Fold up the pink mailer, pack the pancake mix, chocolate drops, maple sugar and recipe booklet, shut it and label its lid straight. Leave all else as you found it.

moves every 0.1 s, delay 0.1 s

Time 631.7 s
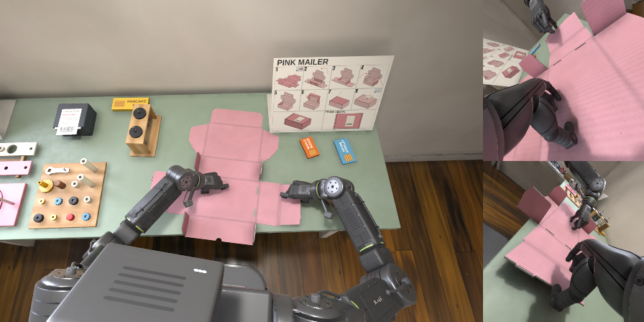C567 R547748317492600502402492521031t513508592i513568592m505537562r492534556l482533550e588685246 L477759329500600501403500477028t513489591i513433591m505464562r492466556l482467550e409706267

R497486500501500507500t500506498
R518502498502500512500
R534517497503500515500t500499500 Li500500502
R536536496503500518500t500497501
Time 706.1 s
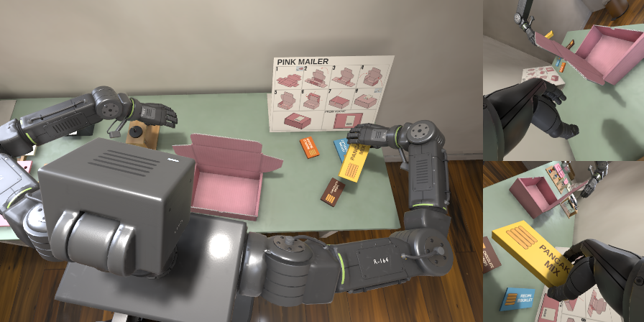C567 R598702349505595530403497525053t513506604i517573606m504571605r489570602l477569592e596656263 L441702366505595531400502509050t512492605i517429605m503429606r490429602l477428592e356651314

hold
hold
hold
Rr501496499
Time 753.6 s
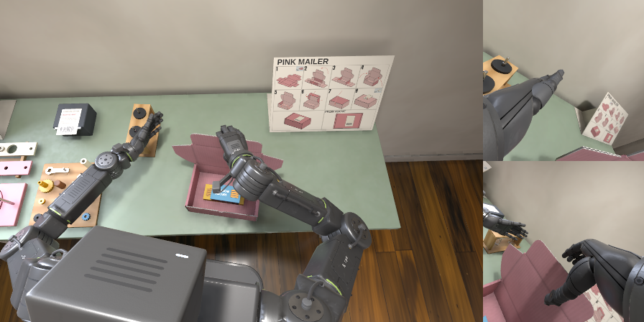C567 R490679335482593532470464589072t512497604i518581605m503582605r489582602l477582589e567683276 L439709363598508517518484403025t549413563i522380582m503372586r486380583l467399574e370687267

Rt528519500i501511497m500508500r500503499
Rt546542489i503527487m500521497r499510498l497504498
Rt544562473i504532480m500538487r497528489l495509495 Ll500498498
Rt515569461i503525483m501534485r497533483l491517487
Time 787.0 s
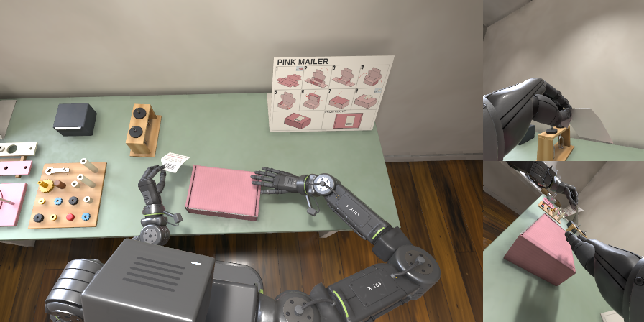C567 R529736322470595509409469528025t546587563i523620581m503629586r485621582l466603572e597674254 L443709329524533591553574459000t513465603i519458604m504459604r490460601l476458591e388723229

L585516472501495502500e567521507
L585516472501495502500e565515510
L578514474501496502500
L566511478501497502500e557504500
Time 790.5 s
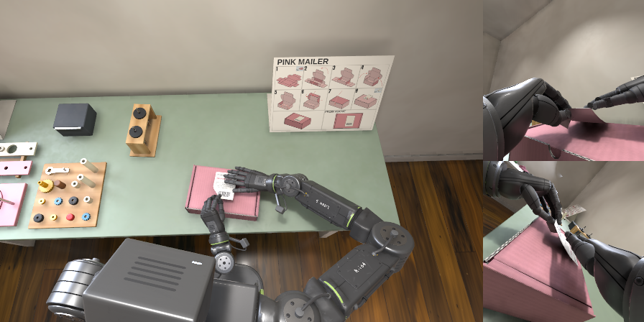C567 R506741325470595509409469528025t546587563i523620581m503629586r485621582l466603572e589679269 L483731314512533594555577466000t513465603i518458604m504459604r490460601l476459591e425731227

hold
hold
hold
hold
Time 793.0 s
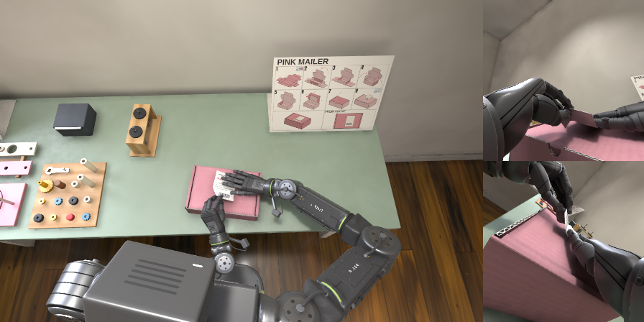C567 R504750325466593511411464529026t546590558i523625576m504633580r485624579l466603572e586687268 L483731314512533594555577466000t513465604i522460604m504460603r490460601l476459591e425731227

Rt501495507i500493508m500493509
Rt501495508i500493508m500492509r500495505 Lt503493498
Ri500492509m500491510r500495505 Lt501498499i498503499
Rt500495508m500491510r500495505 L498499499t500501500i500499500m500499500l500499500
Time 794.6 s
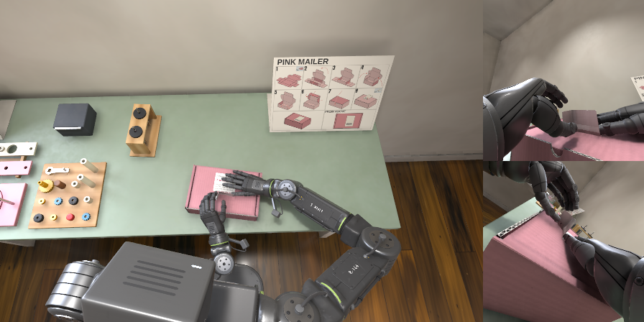C567 R504750325466593511411464528027t546585567i522620582m504629585r485622581l466603572e586688268 L483731313512533594555577466037t512487605i518437605m504438605r490437602l477435591e425731227

hold
Rt502499500r500494506
Rt502500499 L498500502
Rt505499498m499489511 L497499502
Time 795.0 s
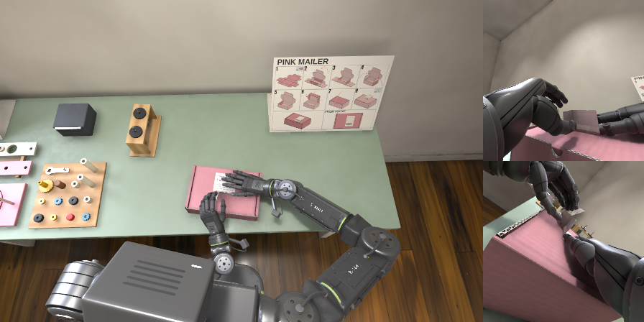C567 R504750325466593511411464528028t546584566i522620582m504629585r485622581l466603572e586688268 L483731313512533594555577466034t513484604i517437605m504437605r490437602l477435592e425731227

Rt505500498 L496499502
Rm499488512 L496498502
L496498502
Rt496503499r501493507 L496498502
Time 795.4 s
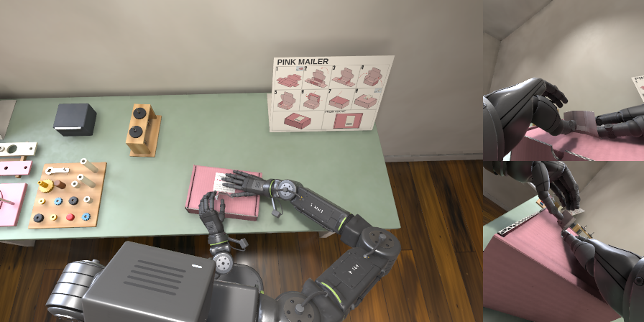C567 R504751325466593512411464528028t551584564i522621581m504630584r485622581l466603572e586688268 L482730314512533594555577466034t513484604i517437605m504437605r490437602l477435592e424731227

L496498502
Rm499487512 L496499502
Rt498501499 L496499502
Ri500493506r501493508 L496499502
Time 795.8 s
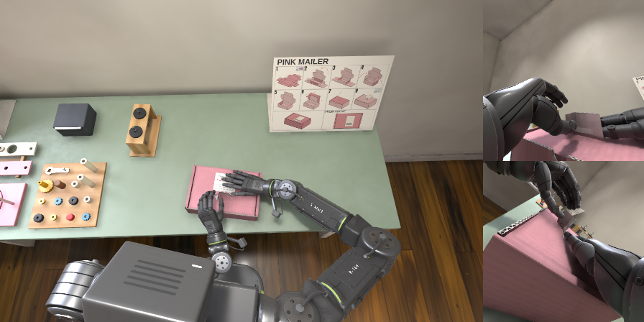C567 R504751325466593512411464528026t547587563i522621581m504630585r485622581l466603572e586688268 L481730314512533594555577466034t513484604i517437605m504437605r490437602l477435592e424731227

Rm499487513
Rm499486513
Ri500492507
Ri500493507
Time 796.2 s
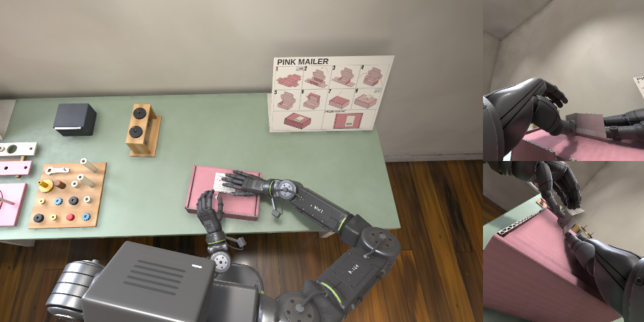C567 R504751325466593512411464528025t546587563i522620581m504630585r485622581l466603572e586688268 L481729314512533594554577466034t513484604i517437605m504437605r490437602l477435592e423731227

hold
hold
hold
Ri500493507m499486513r500493507
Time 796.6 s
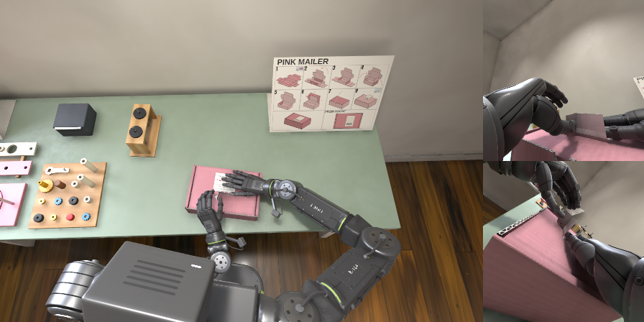C567 R504750325466593512411464528025t547587563i523620581m504629585r485622582l466603572e586688268 L481729314512533594555577466034t513484604i517437605m504437605r490437602l477435592e423731227

L499501503
Rm499485513
hold
Ri500493508
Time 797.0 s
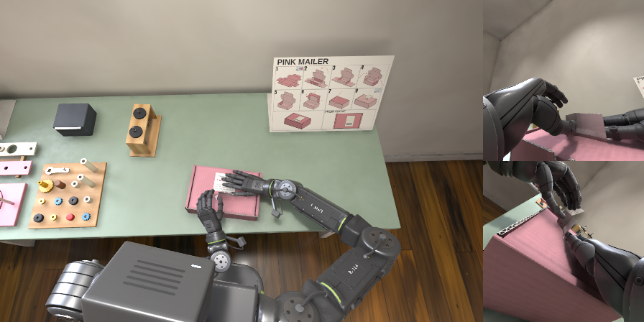C567 R504750325466593512411464528025t547587563i522620581m504629585r485622582l466603572e586688268 L481729315512533594555577466034t513484604i517437605m504437605r490437602l477435592e423731227

Rm499485514r500493507
hold
Ri500494507
hold
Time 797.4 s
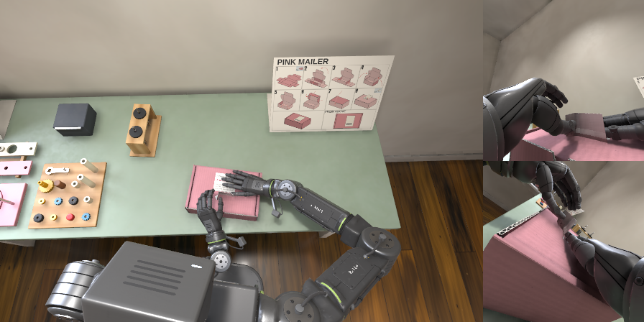C567 R504750325466593512411464528025t547587563i522620582m504629585r485622582l466603572e586688268 L481729315512533594555577466034t513484604i517437605m504437605r490437602l477435592e423731227

Ri500495506r501492507 L496501502
Ri500494506 L493501503
L491501504
Ri500495506r501492508 L489501505
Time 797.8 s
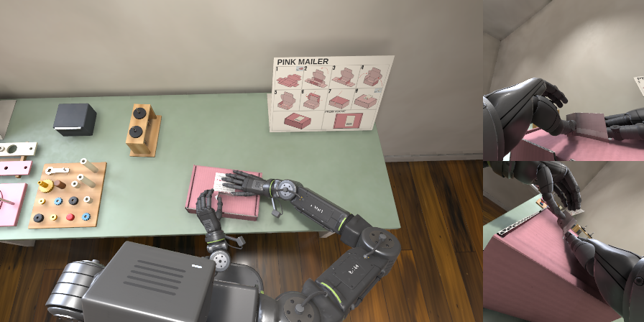C567 R504750325466593512411464528025t547587563i522620582m504629585r485621582l466603572e586688268 L479730315512533594554577466034t513484604i517437605m504437605r490437602l477435592e422731227

Ri500495505 L489501506
Rm499484514 L488502506
L488501506
L489501506
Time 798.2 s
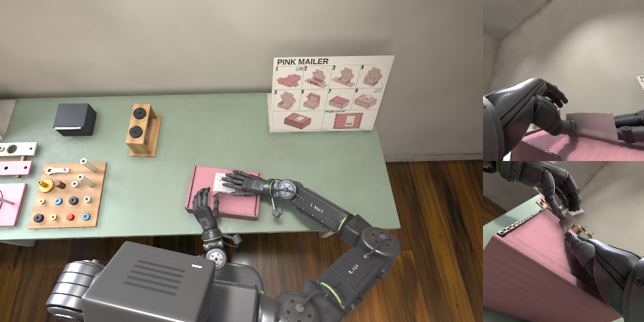C567 R504750325466593512411464528025t547587563i522620581m504629585r485622582l466603572e586688268 L477730317512533594554577466034t513484604i517437605m504437605r490437602l477435592e421731228

Ri500494505 L492500504
hold
Rr500491508 L497500502
Ri500493507r500491509
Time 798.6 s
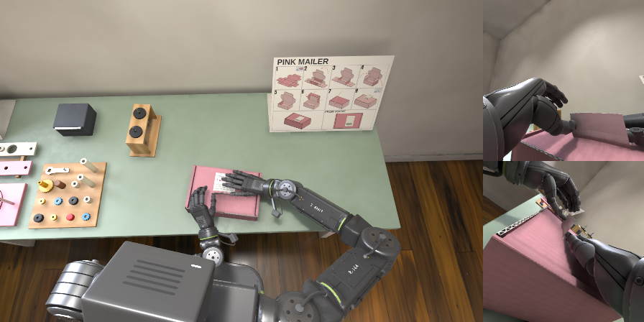C567 R504750325466593512411464528025t547587563i522620581m504629585r485621582l466603572e586688268 L475730318512533594555577466034t513484604i517437605m504437605r490437602l477435592e419731228

Ri500494506r500492508
L499501501
Ri500494507r501492508 L499501500
L498502496
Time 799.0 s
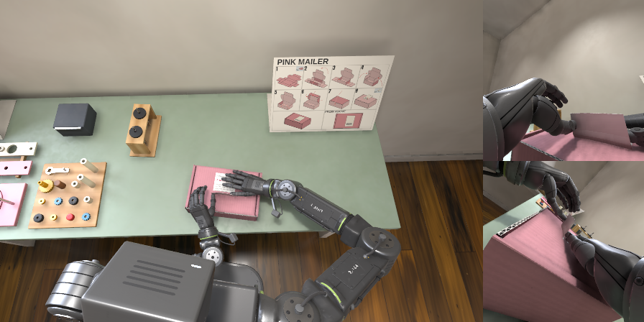C567 R503750325466593512411464528025t547587563i522620582m504629585r485621582l466603572e586688268 L474730318512533594555577466034t513484604i517437605m504437605r490437602l477435592e419731228

L497502491
Ri500495505 L495503487
Rm499484514 L494503485
L493502484
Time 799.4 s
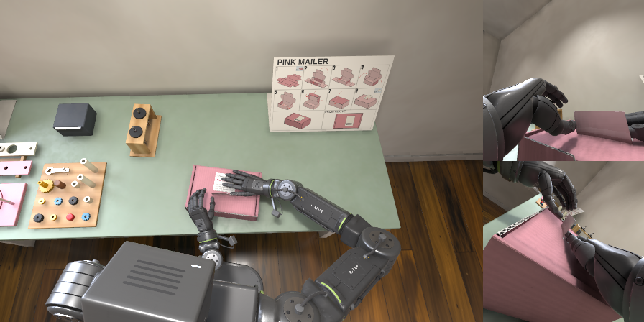C567 R504750325466593512411464528025t547587563i522620582m504629585r485621582l466603572e586688268 L474731315512533594555577466034t513484604i517437605m504437605r490437602l477435592e418731226

L492500484
Rr500493508 L488497484
L485495487
Ri500496505 L487495491
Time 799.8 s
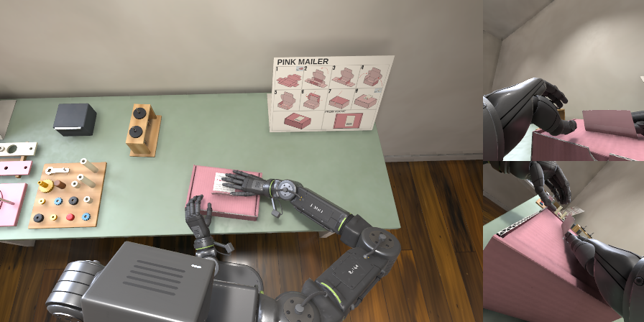C567 R504750325466593512411464528025t547587563i522620582m504629585r485622582l466603572e586688268 L471730310512533594555577466034t513484604i517437605m504437605r490437602l477435592e415729223

Rr501491509
Rr501490509 L496499499
Ri500496504
Rr501492508
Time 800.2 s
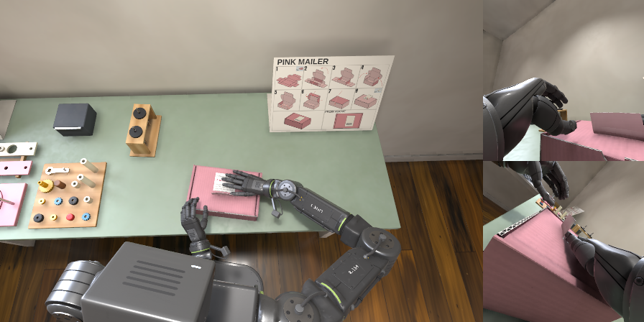C567 R504750325466593512411464528025t547587563i522620582m504629586r485621582l466603572e586688267 L469729308512533594555577466034t513484604i517437605m504437605r490437602l477435592e412728220

Ri500496504m500484514r501493507
R500509500
R500502500
R500495500
R497491502497499497500
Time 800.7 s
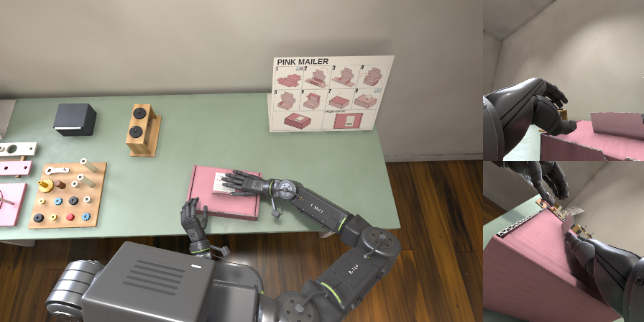C567 R504750325466593512411464528025t547587563i522620582m504629586r485621582l466603572e586688268 L469729308512533594555577466034t513484604i517437605m504437605r490437602l477435592e411728220

R493490505498498499500r500495505
R486492507499496501500i500501499m499488511r500496504
R481494507500495501500i500503496m499488509r499501499
R477498503500495501500m498493505r500505495
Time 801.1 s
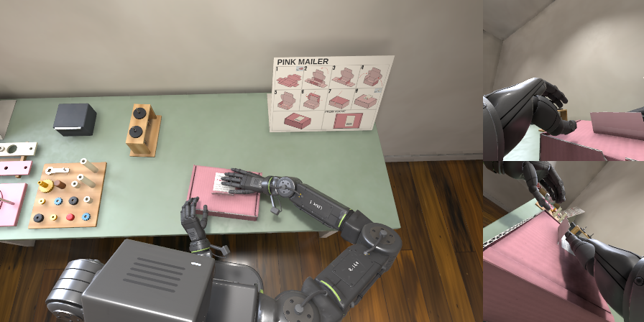C567 R502747326466593510410464527018t547587563i522617585m505619595r486615589l466603572e586686270 L468729308512533594555577466034t513484604i517437605m504437605r490437602l477435592e411728220

R477500499500496501500i500502497m499497502r500506494
R481502492500497501500r500505495
R486502486m500502499
R491503482m501502498
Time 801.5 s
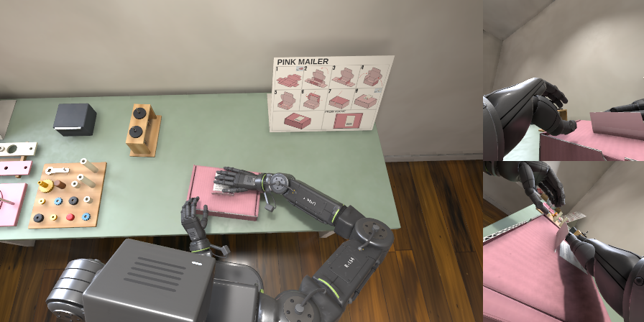C567 R496746327463593509410462522019t547587562i523620581m502617597r485621583l466603572e583688273 L469729308512533594555577466034t513484604i517437605m504437605r490437602l477435592e412728220

R495505481m501504497
R497507483m501505496r500500499
R499508486m501505496
R500507490m501505495r500500499
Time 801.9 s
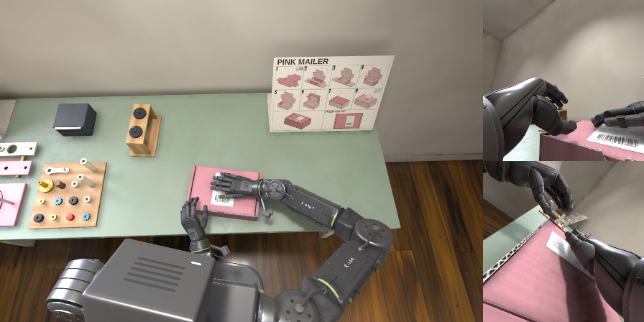C567 R493748322463593509410462522021t546587562i523620581m503621594r485622582l466603572e583687272 L468729308512533594555577466034t513484604i517437605m504437605r490437602l477435592e411728220

Rm501504495
Rm501503496
R499500499m500503496r500500501
Rm500502498
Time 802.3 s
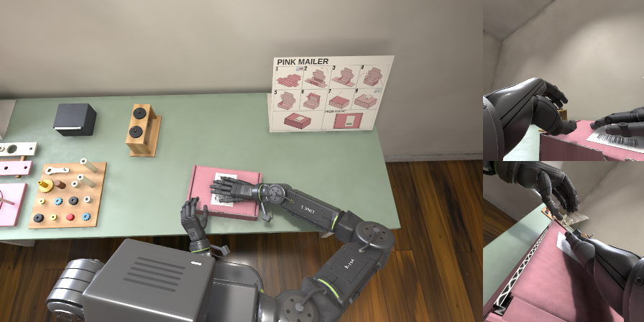C567 R494750319463593509410462522024t546587562i523620581m504627588r485622581l466603572e584688271 L468729308512533594555577466034t513484604i517437605m504437605r490437602l477435592e411728220

hold
R500499499 L497498499t500503500i500497500m500497500r500497500l500497500
R507498496500502500500 L485488501t500508500i500492500m500491500r500491500l500491500e486497500
R515497493500504500500 L469476503498500500500t500512500i500488500m500487500r500487500l500489499e479491488
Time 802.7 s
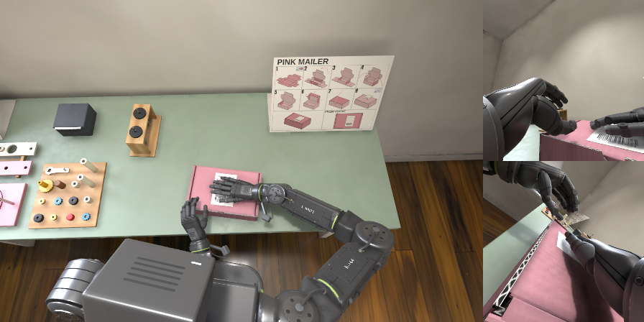C567 R494750319463593509410462522025t546587562i523620581m504629585r485622582l466603572e584688271 L468729308512533594555577466037t513485604i518436605m504436605r490436602l477434592e411728220

R521500490500506500500 L451464507493500501500t500510500i500490500m500490500r500490500l500492499e473484476
R521503489500506500500 L440457509488500502500
R516507491 L442458509487500502500l500498500
R510510494 L451464507489500502500
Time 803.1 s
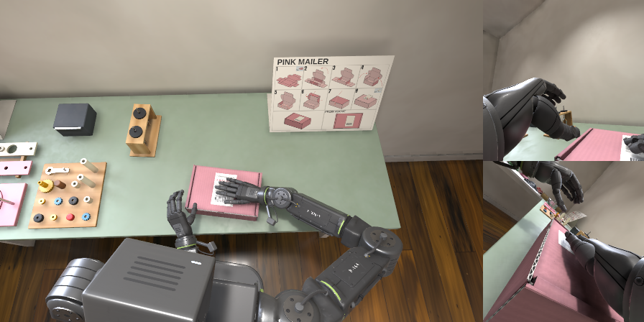C567 R499749317464593510411462526025t546587562i523620581m504629586r485622582l466603572e588687266 L457721310512539591554575461058t512496605i518425606m504425605r490424602l477424591e404724215

R504511498 L468476505493500501500
R502509499
R501500498500501499500i500501500m500499501 L493495501
R501490494
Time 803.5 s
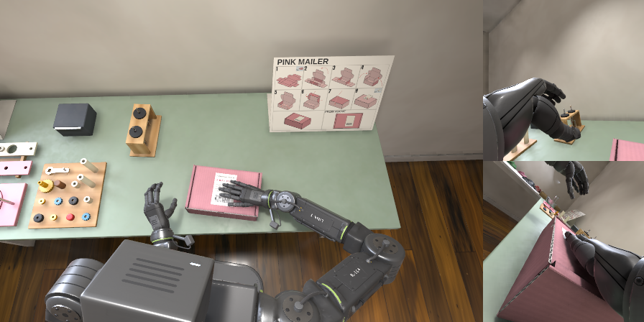C567 R501752316463592511412461527027t546587562i523621579m504631583r486624579l466604571e588688263 L444712312512548587553571453060t512497604i518424606m504424605r490424602l477423591e398720210

R500486485i500499502m500497503r500497503l501499501 L499499500500499500500
R498487476m500497504
R497498475i500498502m500499501
R497509479i500499501
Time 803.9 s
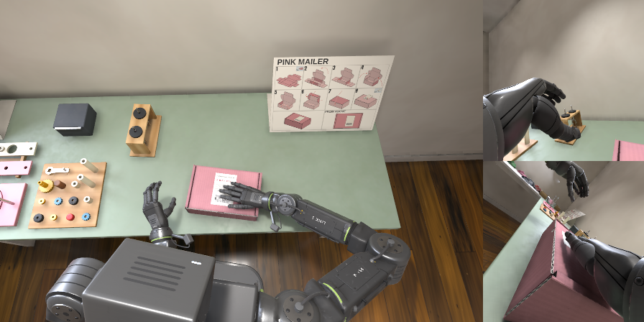C567 R502749312464593512412462528025t546587562i523621581m504629586r485621582l467603572e591683262 L444712313511548587553571453060t512497604i518424606m504424605r490424602l477424591e398720210

R498515488
R498514494
R498502497
R496492499i500499500r500499501l499500500
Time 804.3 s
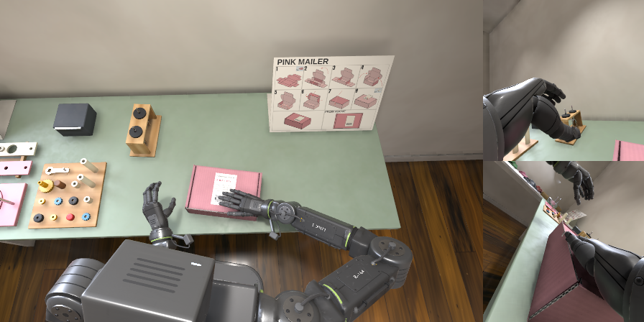C567 R501751308464592512412462528026t546587562i522621580m503630584r485623580l467603571e591685261 L444712312511548587553571453060t512497604i518424606m504424605r490424602l477424591e398720210

R490488500 L499500499
R484489502i500499501m501498502r501499502
R484498502m500500501
R488507501r500500501
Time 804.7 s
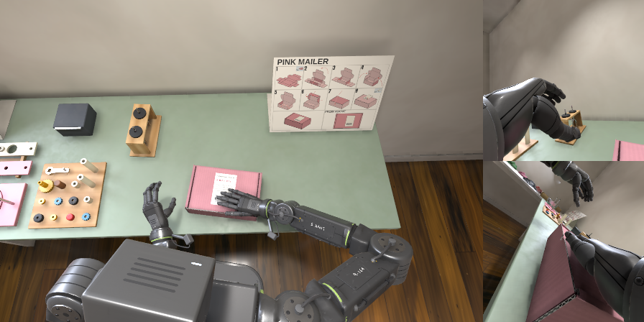C567 R499749308464593512412462528025t546587562i522620581m504629585r485622581l466603571e591683264 L444712312511548587553571454060t512497604i518424606m504424605r490424602l477424591e398720210

R493512500
R497513499m500500499
Rm500497503r500500499
hold
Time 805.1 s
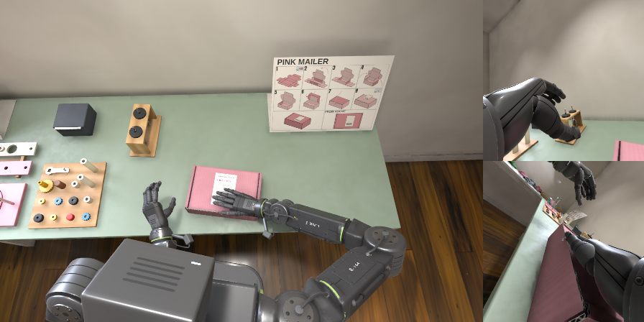C567 R496751309464592512412462528026t546587562i522621580m504630584r485623580l466603571e589685266 L444712312511548587553571453060t512497604i518424606m504424605r490424602l477424591e398720210

Rt499500500m500498502
Rt500501500i501499502m501495505r501498502
Rm501498501r501499500
Ri501498502m501495504r501498502
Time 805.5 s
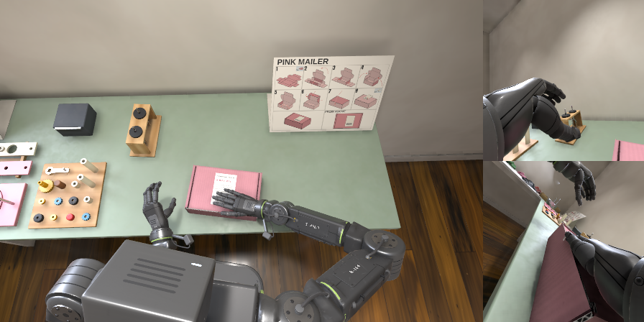C567 R496752308463592513413461528026t546587562i522621580m503630584r485623581l466603571e589686265 L444712312511548587553571453060t512497604i518424606m504424605r490424602l477424591e398720210

Ri501497503m501498501r501499500
Rm501495504r501498501
Ri501499501m501498500r501499500 L499500499
Rm501494504r501498501 L499499498
